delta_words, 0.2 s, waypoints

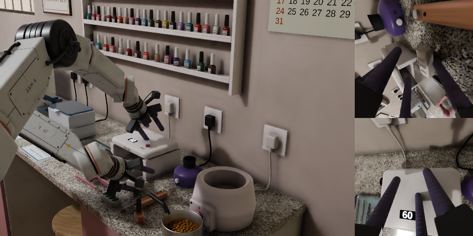R -87 487 1308, 33 78 54, 94 -31 -13, 60. L -116 560 1100, 44 53 72, -28 85 -45, 77. Camera 1410, 0 32 95, 100 -1 0

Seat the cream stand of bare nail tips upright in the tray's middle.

R down 20 near 1 tipnear 1 tipleft 1 open 1 L left 21 up 24 away 21 cw 4 close 3
